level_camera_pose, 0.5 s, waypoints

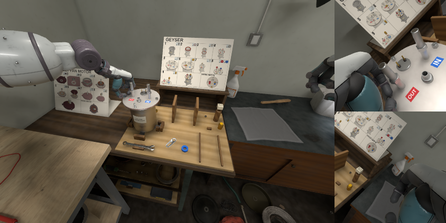R 472 211 329, -1 100 0, -1 0 100, 11, tips 24 36 133, 26 80 136, 9 54 93. L -212 356 563, -1 100 0, -54 0 -84, 1, tips 27 -40 134, 28 -68 136, 9 -55 79. Base. Head 11 40. Camera 582, 0 64 77, 100 0 0
R618553332499600500499500600011t500500500i500500500m500500500 L447589391499600500446500416001t500500500i500500500m500500500 B500500500 E500500

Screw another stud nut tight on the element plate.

Rm500500499 L447589391500600500437500422000t500482492i503515491
